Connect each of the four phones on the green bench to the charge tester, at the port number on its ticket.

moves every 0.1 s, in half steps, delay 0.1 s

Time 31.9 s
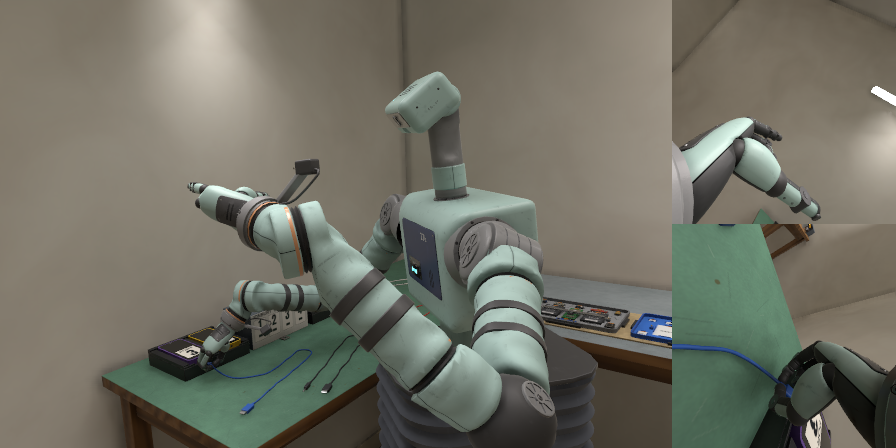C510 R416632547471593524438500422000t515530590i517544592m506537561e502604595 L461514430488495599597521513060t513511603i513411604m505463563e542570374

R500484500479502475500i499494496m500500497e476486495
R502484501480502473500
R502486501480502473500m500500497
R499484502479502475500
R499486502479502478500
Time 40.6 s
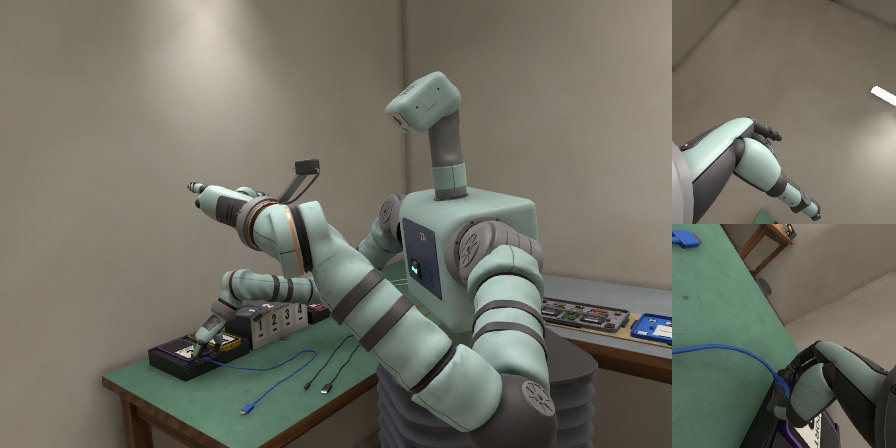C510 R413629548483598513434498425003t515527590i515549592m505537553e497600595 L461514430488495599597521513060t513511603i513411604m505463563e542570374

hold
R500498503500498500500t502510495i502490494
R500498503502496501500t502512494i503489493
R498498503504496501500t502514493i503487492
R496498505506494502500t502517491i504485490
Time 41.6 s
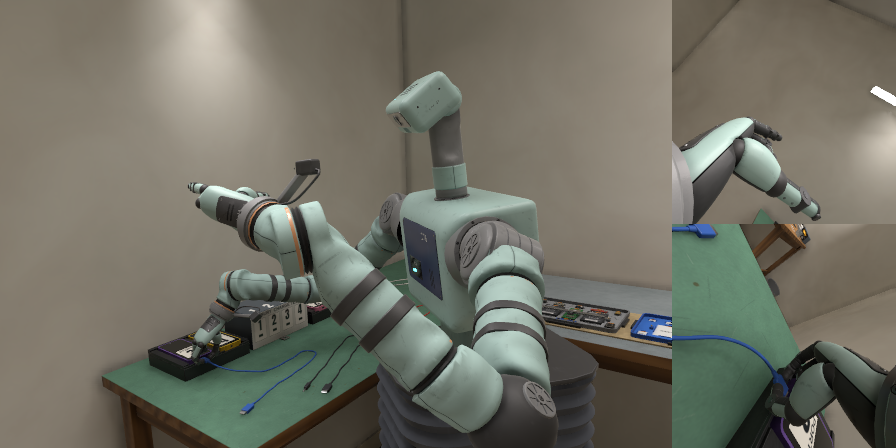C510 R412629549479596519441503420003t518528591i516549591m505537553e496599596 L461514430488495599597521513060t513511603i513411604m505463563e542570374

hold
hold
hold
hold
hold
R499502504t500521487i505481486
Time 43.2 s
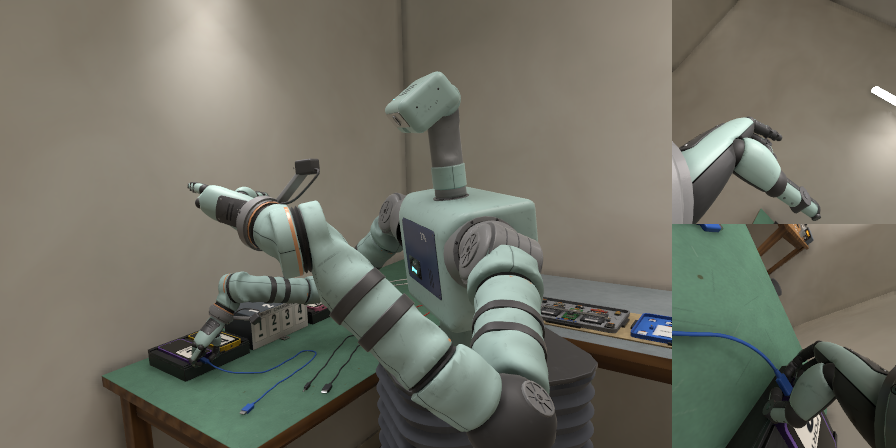C510 R411631550478596519442503419011t516523591i514555591m505537557e496599595 L461514430488495599597521513060t513511603i513411604m505463563e542570374

R511496488493508493500t499501500
R518496481485516487500t499503500i500497500m500500503
R514496488480520483500t499505500i500495500
R505498496482520484500
R500498500490512490500i501495500
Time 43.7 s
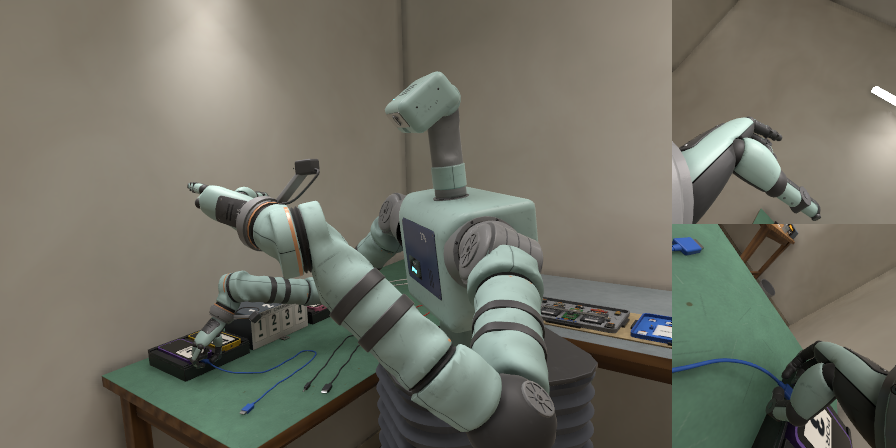C510 R414631546490599510432501426005t514526591i515552592m505537562e496599594 L461514430488495599597521513060t513511603i513411604m505463563e542570374

Ri500495500
R500496503498500499500t500497499i501495500
Ri501495500
Ri501495500
R500498503t500502500i500499499
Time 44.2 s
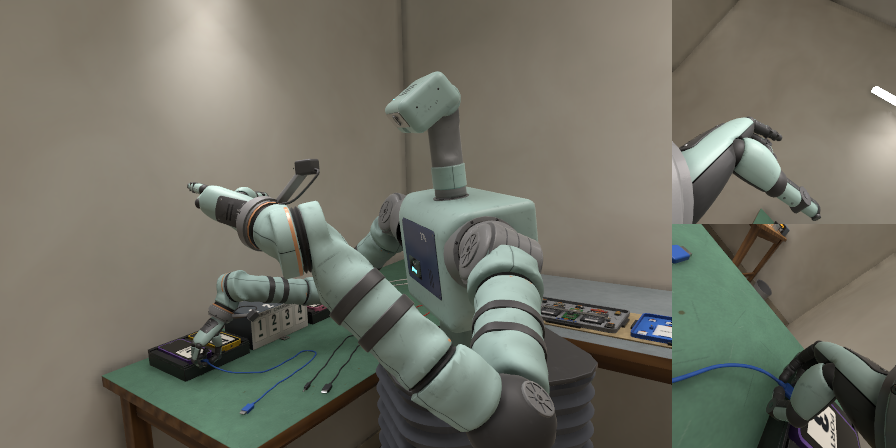C510 R414631546494600507430501429003t514525590i516545592m505537562e496599594 L461514430488495599597521513060t513511603i513411604m505463563e542570374

Rt500504499i500499498m500500498
Rt500505499m500500497
R500492503494496495500i500498499
R501488506488492489500m500500497
R500488507488490486500t500503499
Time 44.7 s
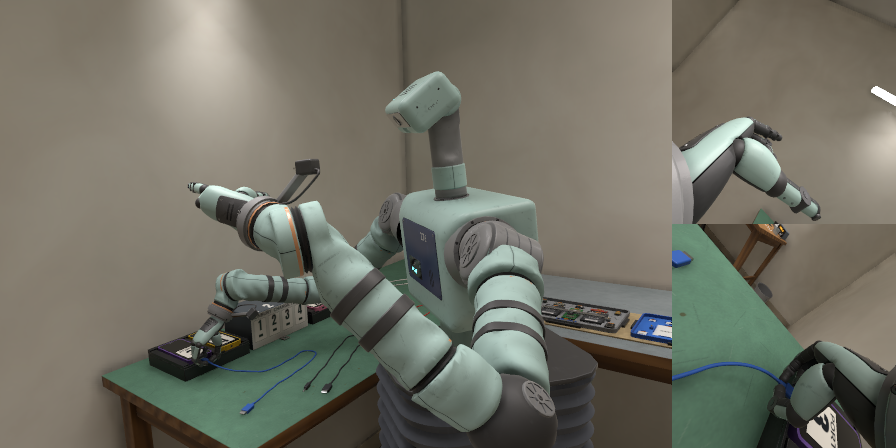C510 R414630547496600504431500427000t515528590i516544591m505537559e495599594 L461514430488495599597521513060t513511603i513411604m505463563e542570374

R498490506488490486500t500504499i500497499m500500497
R499492504i501497498
R499494504497498498500t500505498i501496498m500500497
Rt500506497i501495497
Rt500507497i501494497m500500498
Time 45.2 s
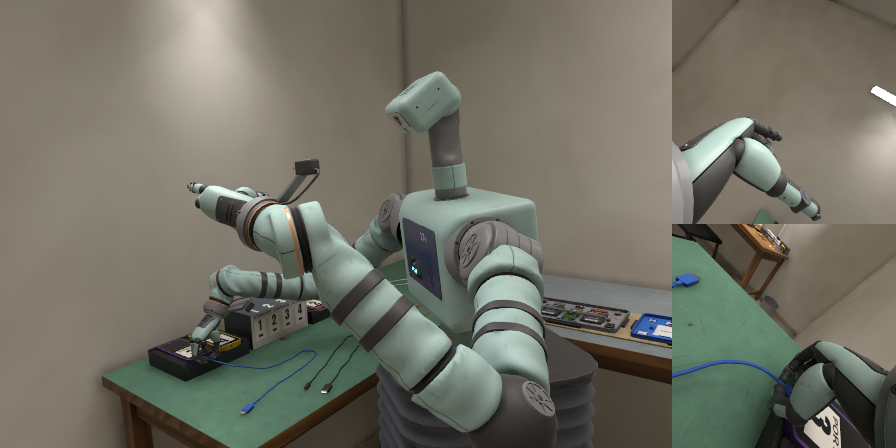C510 R414629547504600497436500423000t516529590i516544591m505537555e492596594 L461514430488495599597521513060t513511603i513411604m505463563e542570374

Rt499508496i501493496m500501498
R498498506t500513493i502488492m500501499
R499498509t501517490i503485489
R497498510
R495498511i503485489
R493498513m500500499
R492498514
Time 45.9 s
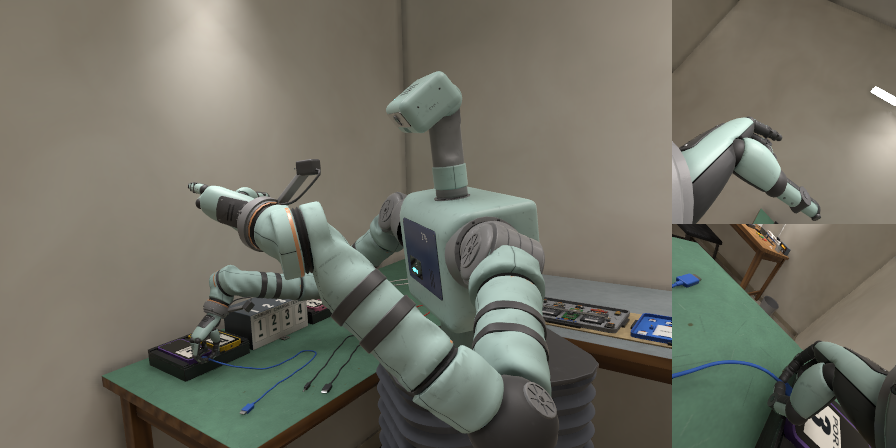C510 R414629547504600496436500423000t516531590i516543591m505538553e492596594 L462514430488495599597521513060t513511603i513411604m505463563e542570374

R491498516
R490498517e493500493
R489498519
hold
hold
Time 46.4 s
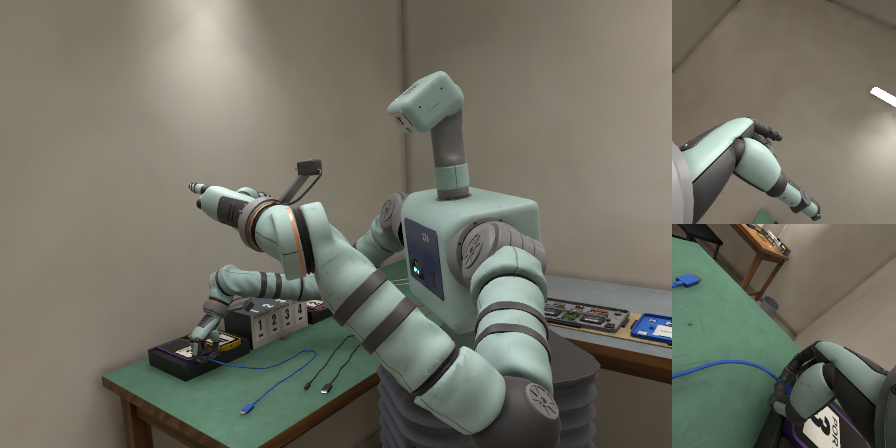C510 R414628547504600497436500423000t517531590i516543591m505538552e492597593 L462514429488495599597521513060t513511603i513411604m505463563e542570374

hold
hold
hold
R493500513t499513494i502487492
R497500508t499510495i502490494
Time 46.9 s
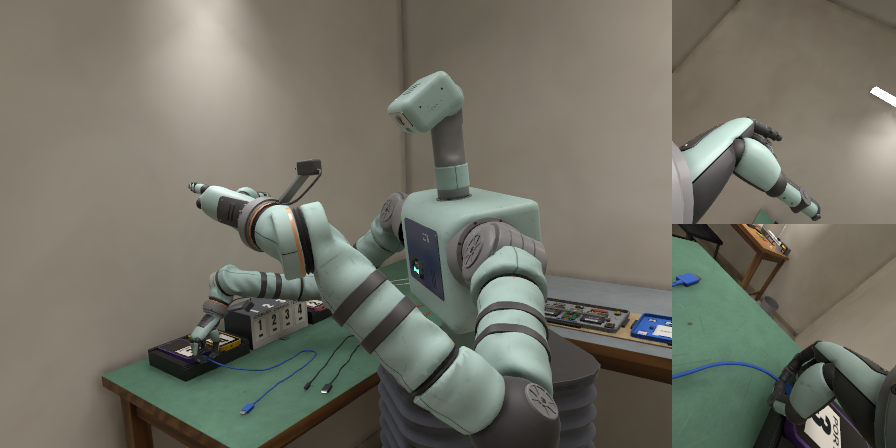C510 R414628547503600497436500423000t517531589i516543591m505538552e492597593 L462514430488495599597521513060t513511603i513411604m505463563e542570374

R502498504t498508496i501491495
R504498501t498507497i501492496
R506496499t498506497i501493496
R507496497t498505497i500494496
Rt499505497i499494496
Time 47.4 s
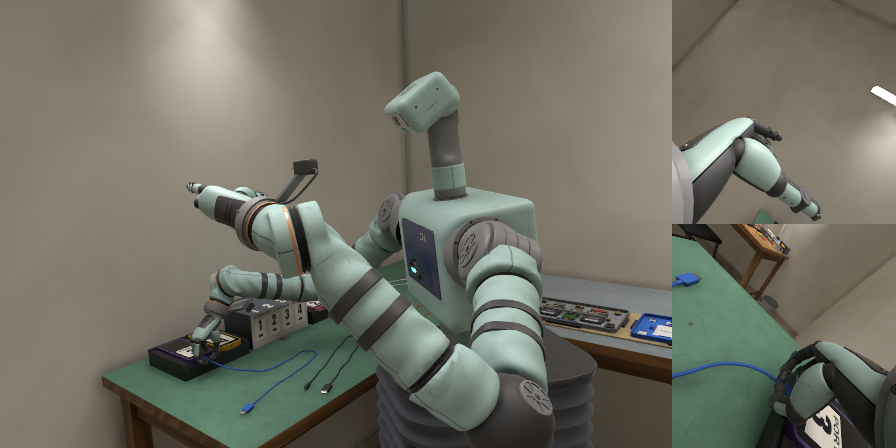C510 R414629547504600497435500424000t516531591i518543592m505538552e493597594 L461514431488495599597521512060t513511603i513411604m505463563e542570374

Rt499505498i499495497
Rt500504499i501496498m500500501
Rt500503499i501497498m500499503
Rm500500502
R500496500t499502499i500500499m500499504
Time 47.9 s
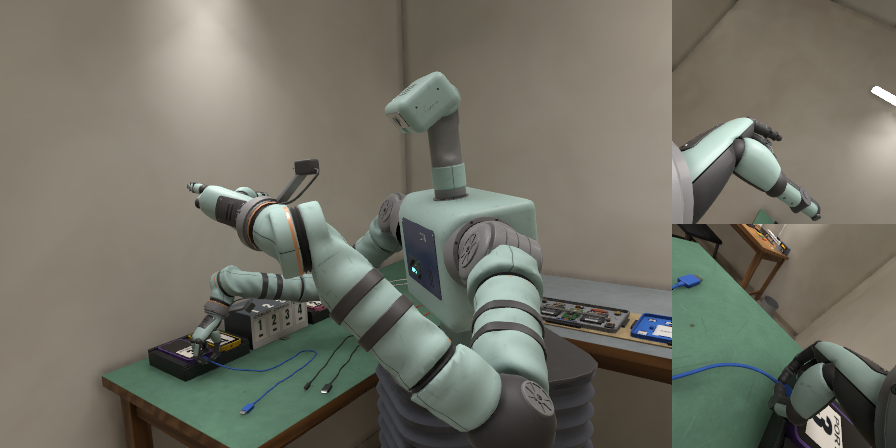C510 R415629547504600497436500423000t515530591i516544592m505537554e493597594 L461514430488495599597521513060t513511603i513411604m505463563e542570374

Rt499499499i499505499m500500505
R502496501t499497499i499508499m500499506
R503492502m500500505
R506476499t499497500
R510456493500498500500t500498500i499503500
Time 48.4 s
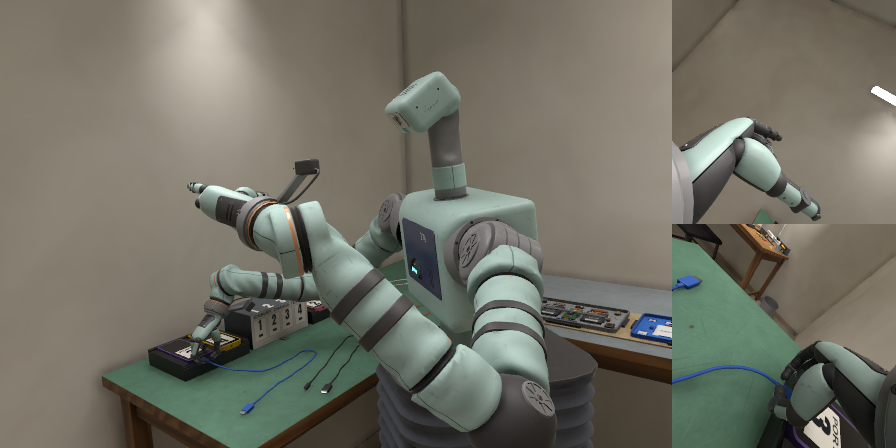C510 R415628546504600496436500424004t515527590i515551591m505536561e493597594 L461514430488495599597521513060t513511603i513411604m505463563e542570374

R519446484499482504500t500493501i499507500m500500501
R527444473499464509500t500492500i499508500
R534458463497454510500
R535476459496450512500
R535490459496448512500
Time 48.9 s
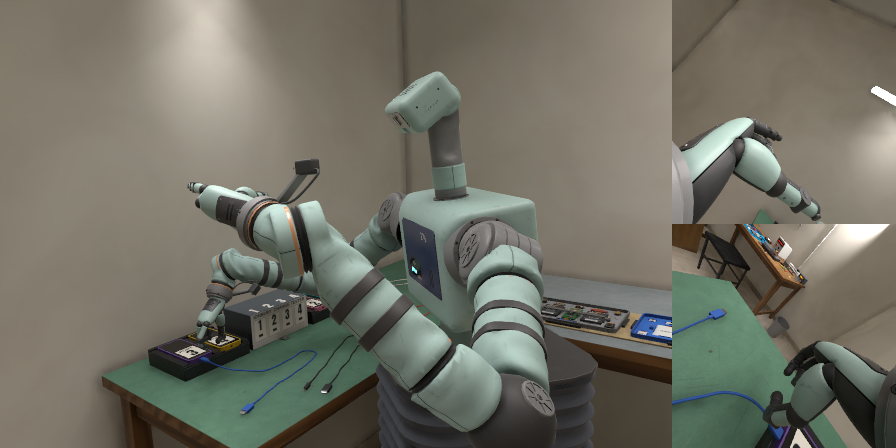C510 R421616539498600496459495409016t514519590i514559591m505536562e491593596 L461514430488495599597521513060t513511603i513411604m505463563e542570374

R534496460496448512500e492508477
R532498462496448512500e492508474
R531498463496450512500e489504477
R530496465496450512500e486500478
R530498465498448513500e485498477
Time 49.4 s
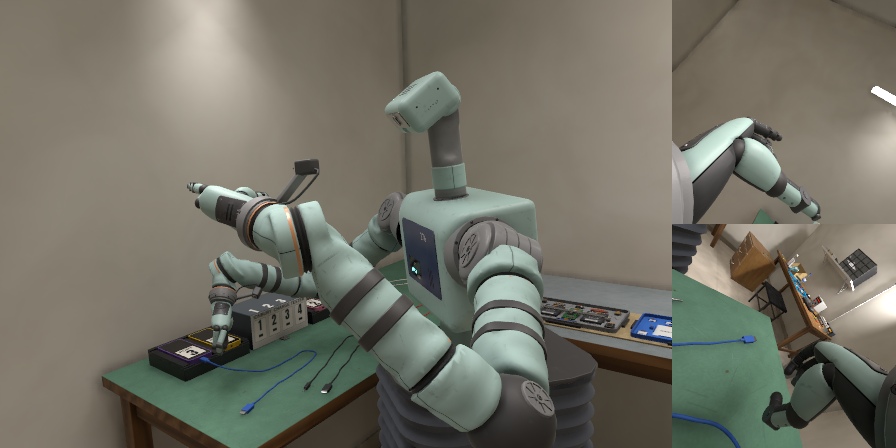C510 R429615528489599490508490401017t514519590i514560591m505536562e489595591 L461514430488495599597521513060t513511603i513411604m505463563e542570374

R529500467498448513500e484498474
R529500464496450512500
R529500464497450510500
R530500465498450513500
R531502463496450512500
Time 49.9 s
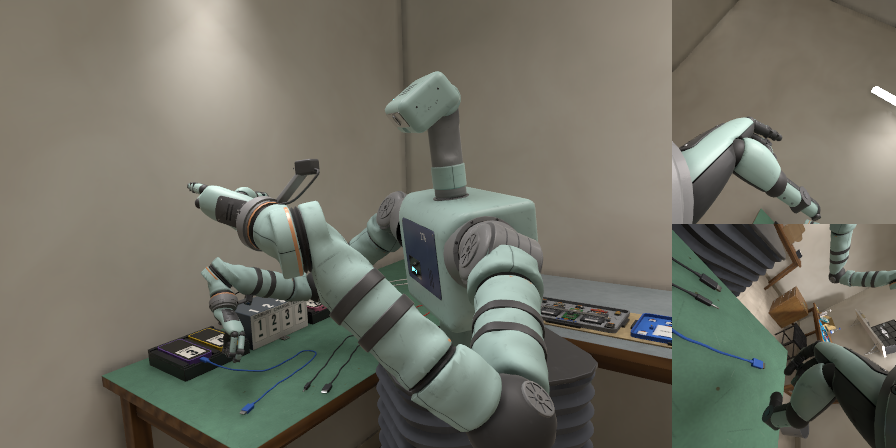C510 R436616517484597481555492417017t514519590i514560591m505536562e485594585 L461514430488495599597521513060t513511603i513411604m505463563e542570374

R534506460496448512500
R535514459498448513500
R534522460499454512500
R525528469499466509500e501514461
R516530482498478506500
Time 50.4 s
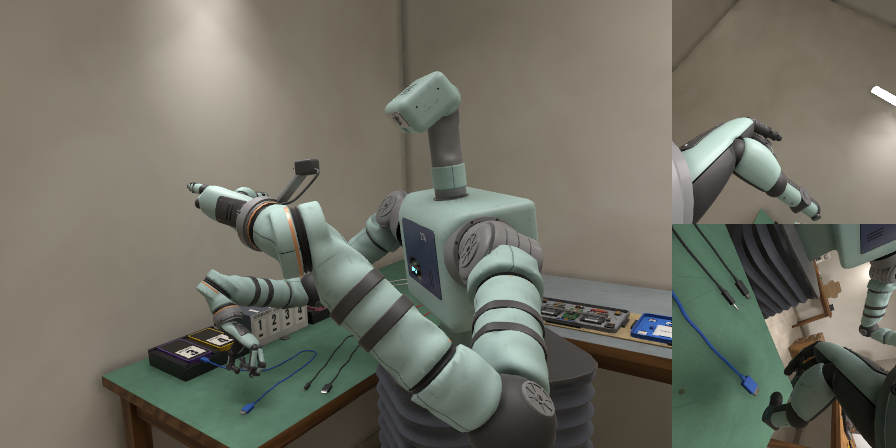C510 R445621506484594471587499451017t514519590i514560591m505536562e482594576 L461514430488495599597521513060t513511603i513411604m505463563e542570374

R509524494499490502500
R504514501
hold
hold
hold
hold
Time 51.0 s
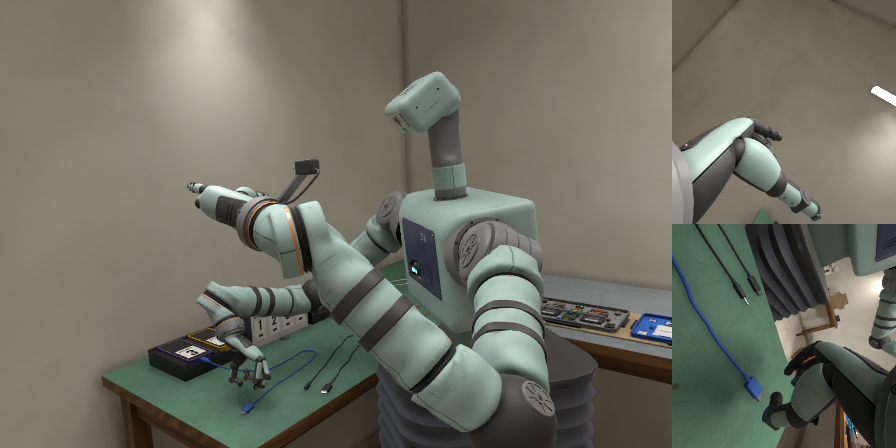C510 R446626504485594469590500457017t514519590i514560591m505536562e483597572 L461514430488495599597521513060t513511603i513411604m505463563e542570374

hold
hold
hold
R500498503
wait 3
R502518504500498500500
R502538504
R502542504500498500500
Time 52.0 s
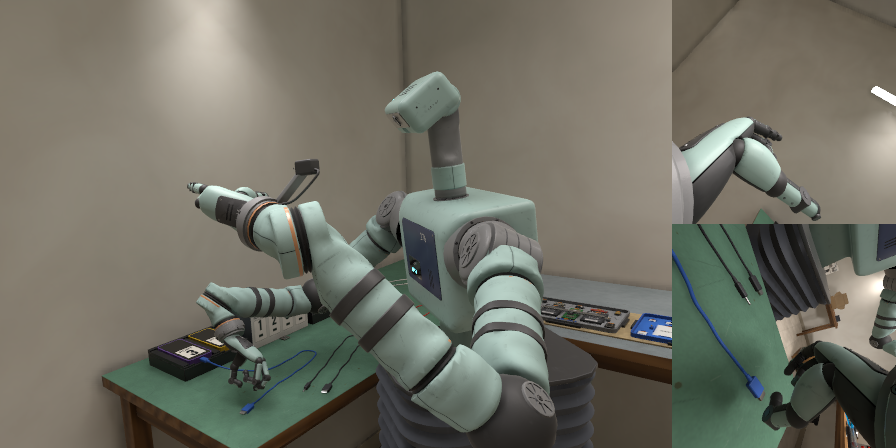C510 R446628504485594469591500458017t514519590i514560591m505536562e484598572 L461514430488495599597521513060t513511603i513411604m505463563e542570374

R500538503
R502530501499498502500
R503520502t500502500i500497500
R503508502t500505500i500495500
R502500501
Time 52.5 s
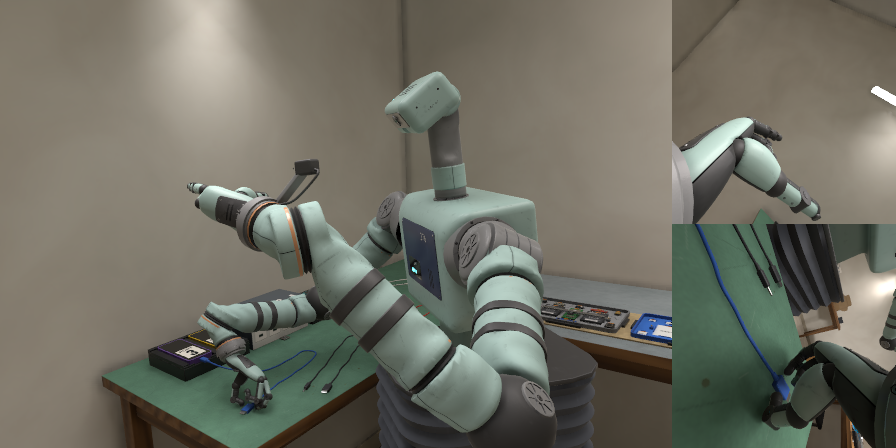C510 R446638505486594469591500459016t514519590i514559591m505536562e487601569 L461514430488495599597521513060t513511603i513411604m505463563e542570374

Ri500495500
Ri500496500
Rt500502500i500496500
Rt500502500i500496500
Rt500503500i500496500
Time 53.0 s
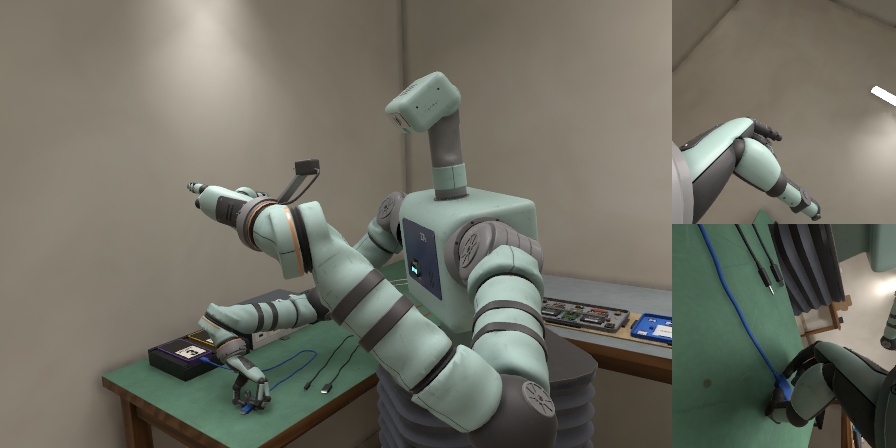C510 R446638504486594469591500459008t514524590i515553591m505536562e487601569 L461514430488495599597521513060t513511603i513411604m505463563e542570374

Rt500500499i500499500
R500500503t501504498i501496498m500500498
Rt501508496i501493496m500500497
R500496503t501511496i502490495
R500478507500502500500t502514494i503487493m500500497
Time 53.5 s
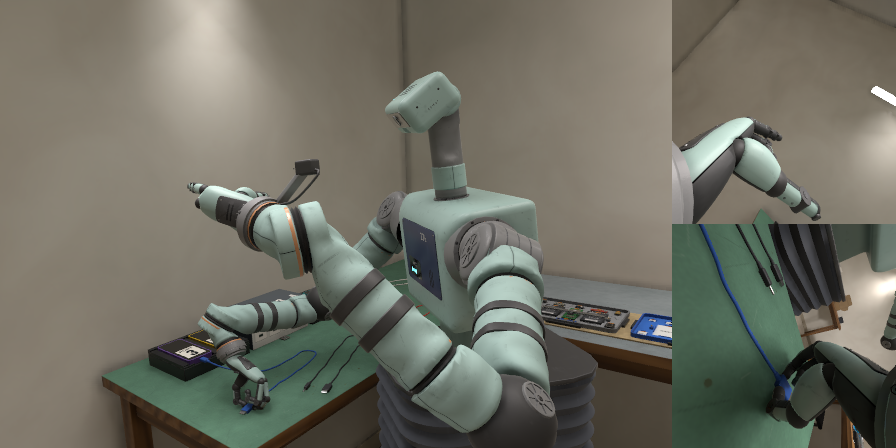C510 R446638505486594469591500459006t515526590i515551591m505536560e487601569 L461514430488495599597521513060t513511603i513411604m505463563e542570374

R496456516500508500500t501512494i502488493m500500497
R487442542500522500500t501509496i502490496e498488540
R478438568500534500500t500507497i501493497m500500497e507490559
R472446586500544500500t501508497i502491496
R469460594498550499500t501510495i502489494m500500497
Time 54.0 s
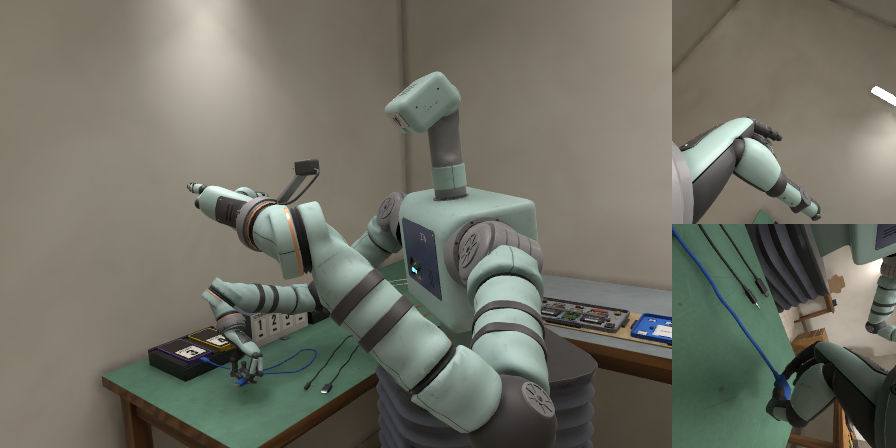C510 R442625516479594473581501442005t515526590i515551592m505537556e487599579 L461514430488495599597521513060t513511603i513411604m505463563e542570374

R471470595498552499500t501512494i503488493
R475478593500552500500t501514493i503487492m500501498e538500557
R480482589500552500500t501515492i502485491e542504548
R484486587500554500500t501516492i500485490m500501499e542504545
R490488586500554500500t502516492e544504544
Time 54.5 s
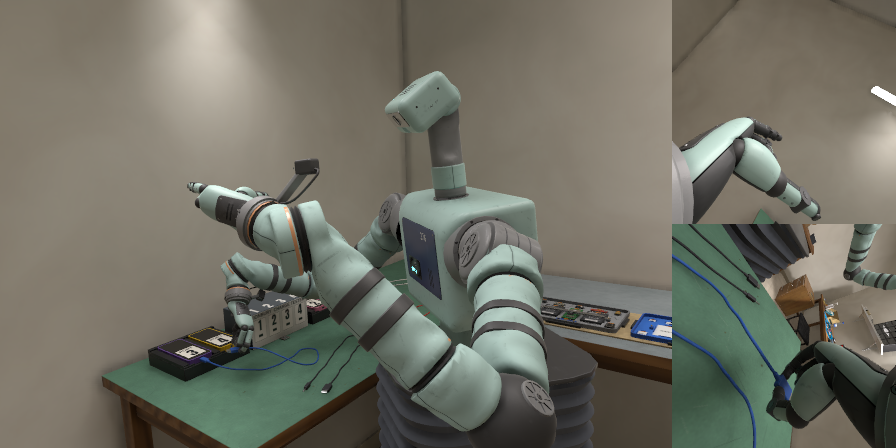C510 R435619541469594485543500410006t515526590i515551592m505537553e496598597 L461514430488495599597521513060t513511603i513411604m505463563e542570374

R496490584500552500500e550504541
R505490585500552500500e556504538
R517492586502552501500e562506537
R532494582502552501500e573508535
R547496576500552500500e584508531
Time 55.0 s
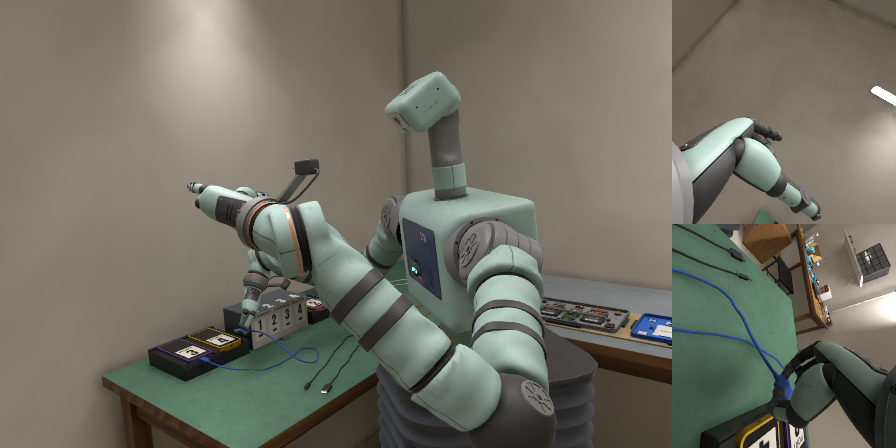C510 R436617565466594502494500400006t515526590i516551592m505538553e512599608 L461514431488495599597521513060t513511603i513411604m505463563e542570374

R564498568501552498500e597510523
R580502560501552498500e608512514
R592506554500550500500e621512503
R595510549500546500500e624512488
R582520547501534498500e607510478
